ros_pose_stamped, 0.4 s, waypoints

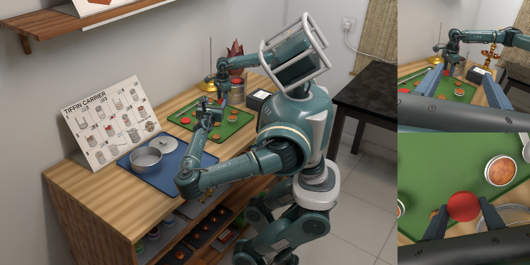R 427 -476 60, 0 0 -100, 69 -73 0, 53. L 369 -138 249, 3 -100 1, -100 -3 1, 68. Base. Camera -2 1194 1050, 26 -78 -57, -95 -30 -3
right_pose: {position: {x: 0.4266, y: -0.4761, z: 0.0603}, orientation: {x: 0.929, y: 0.370, z: -0.001, w: 0.002}}
right_gripper: {position: 0.0528}
left_pose: {position: {x: 0.3691, y: -0.1377, z: 0.2491}, orientation: {x: 0.507, y: -0.490, z: 0.506, w: 0.497}}
left_gripper: {position: 0.0678}
base: {forward: 0.0000, left: 0.0000, turn_left: 0.000}

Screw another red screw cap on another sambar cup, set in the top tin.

right_pose: {position: {x: 0.4648, y: -0.4952, z: 0.0832}, orientation: {x: 0.806, y: 0.591, z: 0.000, w: 0.001}}
right_gripper: {position: 0.0431}
left_pose: {position: {x: 0.3695, y: -0.1381, z: 0.2489}, orientation: {x: 0.509, y: -0.490, z: 0.505, w: 0.496}}
base: {forward: -0.0004, left: -0.0001, turn_left: 0.000}
